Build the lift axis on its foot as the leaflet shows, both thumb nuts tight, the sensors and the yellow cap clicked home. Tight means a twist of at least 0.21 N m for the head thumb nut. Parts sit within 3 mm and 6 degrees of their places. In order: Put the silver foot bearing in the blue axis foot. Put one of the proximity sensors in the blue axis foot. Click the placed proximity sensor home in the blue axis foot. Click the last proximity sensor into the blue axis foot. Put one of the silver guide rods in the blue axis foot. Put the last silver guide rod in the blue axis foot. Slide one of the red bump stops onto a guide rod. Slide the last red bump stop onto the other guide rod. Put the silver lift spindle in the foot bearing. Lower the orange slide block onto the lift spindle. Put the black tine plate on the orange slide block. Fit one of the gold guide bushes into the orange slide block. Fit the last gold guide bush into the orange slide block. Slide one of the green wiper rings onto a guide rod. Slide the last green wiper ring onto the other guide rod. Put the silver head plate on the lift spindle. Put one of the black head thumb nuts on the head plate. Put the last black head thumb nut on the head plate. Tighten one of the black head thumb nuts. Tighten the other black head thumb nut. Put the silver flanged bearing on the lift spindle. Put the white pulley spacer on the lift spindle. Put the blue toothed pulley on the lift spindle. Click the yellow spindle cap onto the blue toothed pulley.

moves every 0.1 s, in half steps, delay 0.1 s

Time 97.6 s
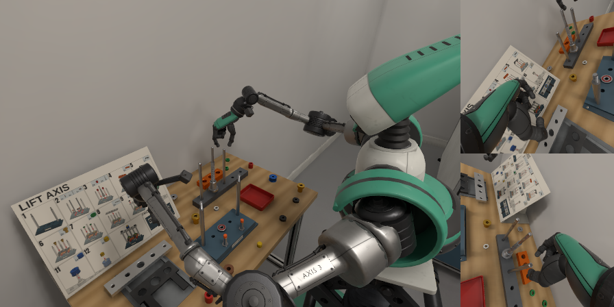C530 R495624480501600501401501490018t515524624i515570625m507544574r490540566l479539560e593610501 L448632390500600500530500405028t516482606i516424607m506456574r490459566l479461560e510605309

hold
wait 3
R501514502498500501500t500505500i500495500
R502530504
R502536504499500503500i500495500
R501530502t499504500i500494500
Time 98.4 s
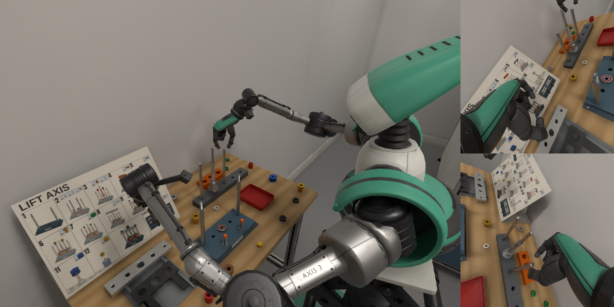C530 R495627481501600500401501490013t515527624i515566626m507544574r490540566l479539560e594612501 L448632390500600500530500405028t516482606i516424607m506456574r490459566l479461560e510605309

R502518499t499504500i500495500
Rt500504500i501494500
Rt500504500i501494500
Rt500504500i501494500
Rt500504500i500494500
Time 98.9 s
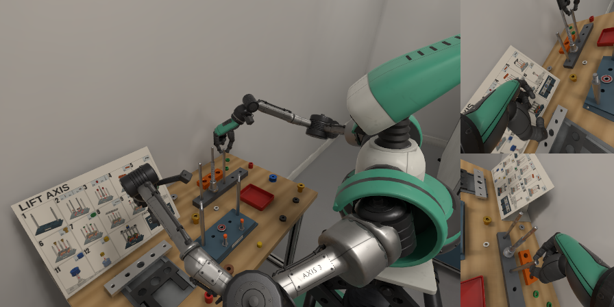C530 R495631481500600500401500490003t515533624i516558626m507544574r490540566l479539560e596614501 L448632390500600500530500405028t516482606i516424607m506456574r490459566l479461560e510605309

Rt501505499i501494498l500500499
Rt501510496i502490495m500500497r500500497l500500498
Rt502515495i503486494l501500497
Rm500500497r500500497
Rt502515495i502485494m500500497r500500497l501501497
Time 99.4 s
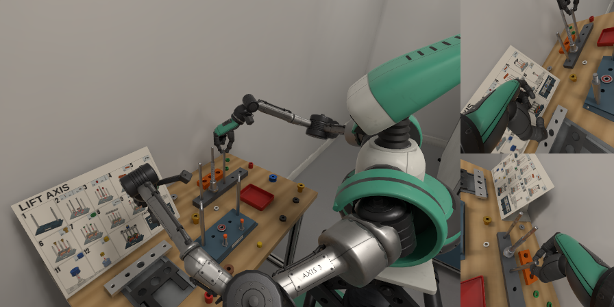C530 R495632481500600500401500490001t515534624i517556625m507544572r490540564l479539558e596614501 L448632390500600500530500405028t516482606i516424607m506456574r490459566l479461560e510605309

Rm500500497
Rm500500497r500500497l500500498
Rt502515495i503485494m500500497r500500497l500500498
Rm500500497l500500498
R502496499m500500497r499501497l500501498
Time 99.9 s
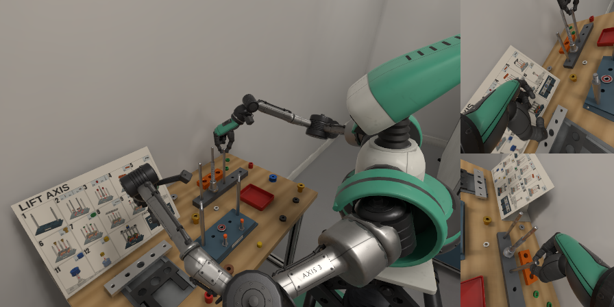C530 R495632481500600500401500490000t515535624i517556626m507544567r491540560l479539554e596614501 L448632390500600500530500405028t516482606i516424607m506456574r490459566l479461560e510605309

Ri501484494m500500497l500501498
hold
hold
R500486500t503516495m500501499r500502499l500501499
R500472500
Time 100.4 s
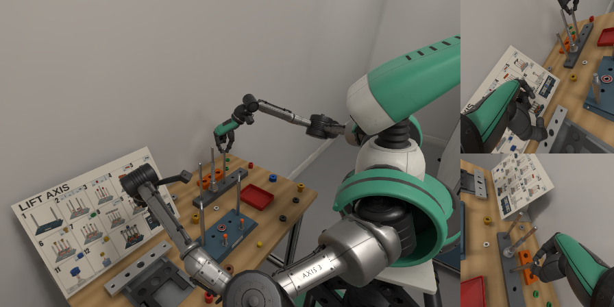C530 R495631481500600500401500490000t514535624i516555626m507544563r490541557l479541552e596614501 L448632390500600500530500405028t516482606i516424607m506456574r490459566l479461560e510605309

R500458500
R501450497
R500454496
R501466491
R499480481
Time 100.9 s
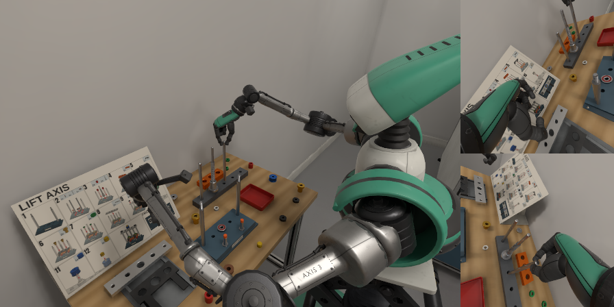C530 R495621481499600500401499490001t514535624i516556626m507545563r490542556l478542551e593610501 L448632390500600500530500405028t516482606i516424607m506456574r490459566l479461560e510605309

R498490470
R497498458
R495498446
R494498433
R493498421
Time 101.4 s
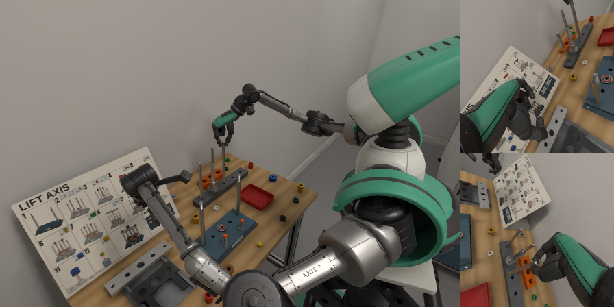C530 R494619471500600500401500490001t514535624i516556626m507545563r490542556l478542551e589609499 L448632390500600500530500405028t516482606i516424607m506456574r490459566l479461560e510605309

R492498410
R491498402e462496471
R491498395e457492464
R492496393e452494459
R492498393e451496456 L502500499
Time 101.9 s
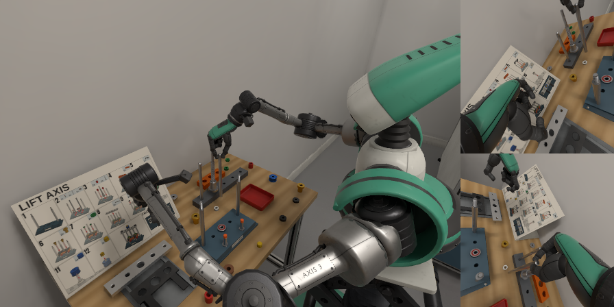C530 R492619447500600500401500490001t515535624i516556626m507545563r490542556l478542551e579609491 L448632390500600500530500405028t516482606i516424607m506456574r490459566l479461560e510604309

R490498398
R489496403
R492498408
R494500420
R496502430
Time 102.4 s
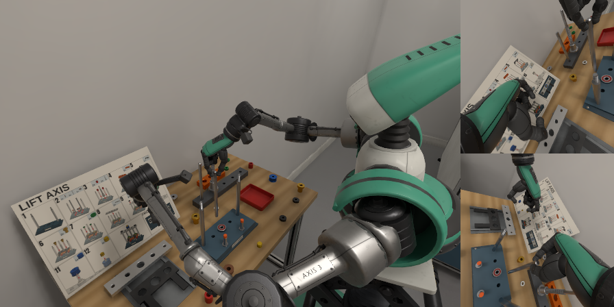C530 R489619420500600500401500490001t515535624i516556626m507545563r490542556l478542551e567608478 L448632390500600500530500405028t516482606i516424607m506456574r490459566l479461560e510605309

R496504445
R497506458
R497508473
R499508481
R500504489
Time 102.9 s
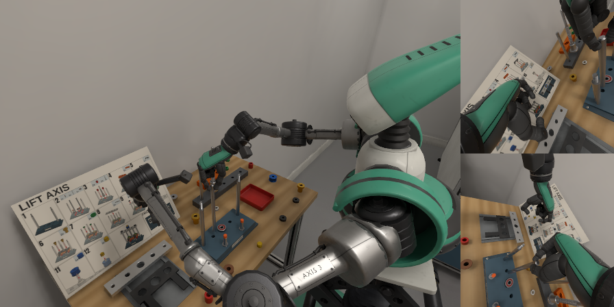C530 R488621406500600500401500490001t515535624i516556626m507545563r490542556l478542551e562607470 L448632390500600500530500405028t516482606i516424607m506456574r490459566l479461560e510605309

R501502493
hold
Rt504515495
hold
hold
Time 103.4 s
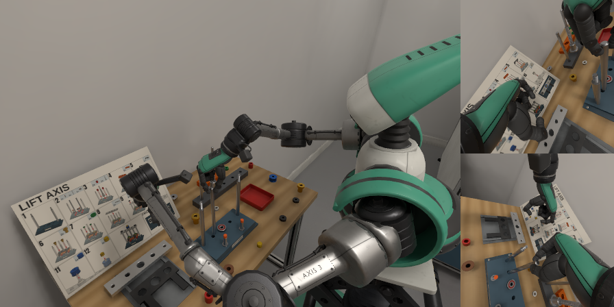C530 R488622405500600500401500490001t515535624i516556626m507545563r490542556l478542551e561608469 L448632390500600500530500405028t516482606i516424607m506456574r490459566l479461560e510605309

hold
hold
hold
hold
R500502500
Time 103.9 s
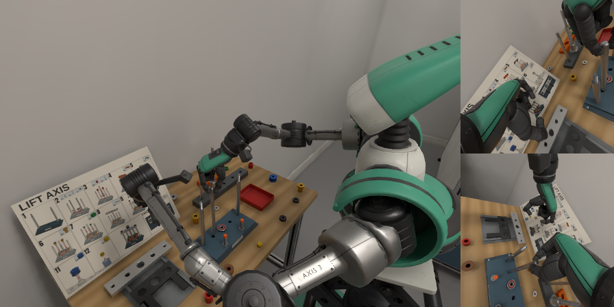C530 R488622405500600500401500490001t516534624i516555626m507545563r490542556l478542551e561608469 L448632390500600500530500405028t516482606i516424607m506456574r490459566l479461560e510605309

R498506501
R498506501
R498506501
R498506501
R498506501
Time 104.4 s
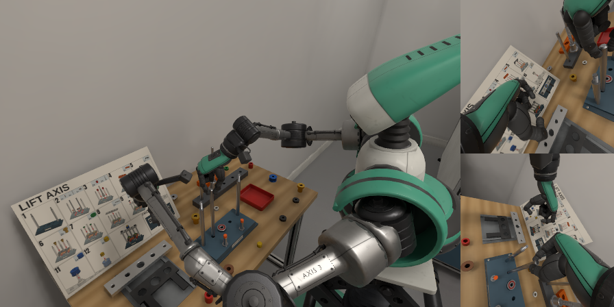C530 R487624405500600500401500490001t516534624i516555626m507545563r490542556l478542551e561608469 L448632390500600500530500405028t516482606i516424607m506456574r490459566l479461560e510605309

R498506501
R500508500t501516495
R502508499
R502506499
hold
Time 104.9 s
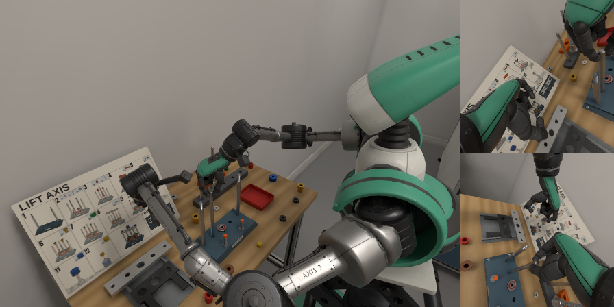C530 R487626405500600500401500490001t515535624i516556626m507545563r490542556l478542551e562610469 L448632390500600500530500405028t516482606i516424607m506456574r490459566l479461560e510605309

hold
hold
R504506498
R506514498
R504516498
R503514501
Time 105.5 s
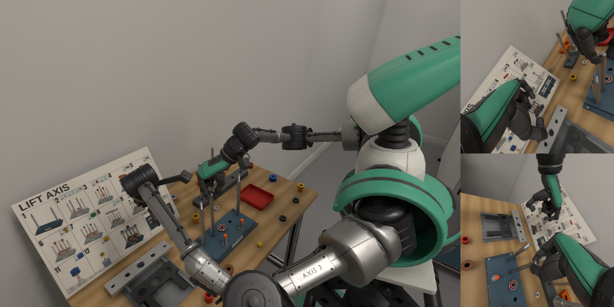C530 R487628405500600500401500490001t515535624i516556626m507545563r490542556l478542551e562611469 L448632390500600500530500405028t516482606i516424607m506456574r490459566l479461560e510605309

R503510501
hold
R500498500
R500498500
Rt501512496i502488495
Rt501504499i501496499
R502494499t500499500i500501500
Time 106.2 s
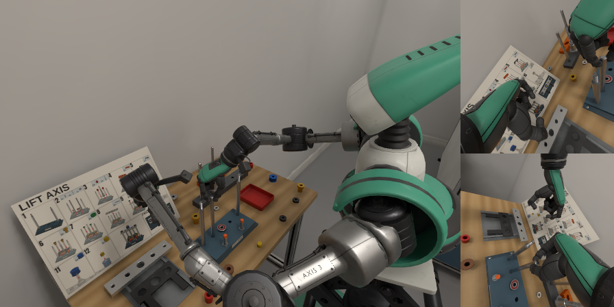C530 R487631405500600500401500490001t515535624i516556626m507545563r490542556l478542551e563612469 L448632390500600500530500405028t516482606i516424607m506456574r490459566l479461560e510605309

R502480499t500499500i500501500e496484502
R500466500t500498500i500501500
R500464504t500498500i499502500
R498468512t500495500i499507500m500500502r500499502l500499501
R491476536t500490500i499512500m500497504r500497503l501497503
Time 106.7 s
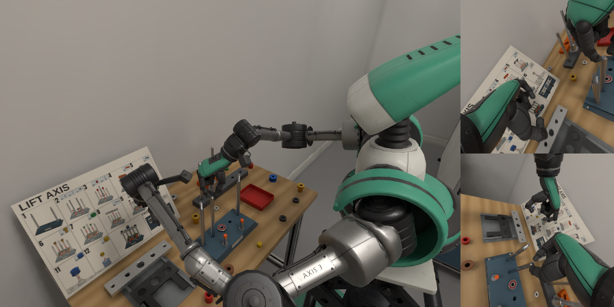C530 R487625405500600500401500490004t515532625i516558626m507545563r490542556l478542551e562609469 L448632390500600500530500405028t516482606i516424607m506456574r490459566l479461560e510605309

R484484565t500493500m500500505r500499506l501498505
R479488594m500498505r500499504
R473488611m500500507l500500502
R469496617r500500502l500501503
R465502617i500500499m499501504r500500502
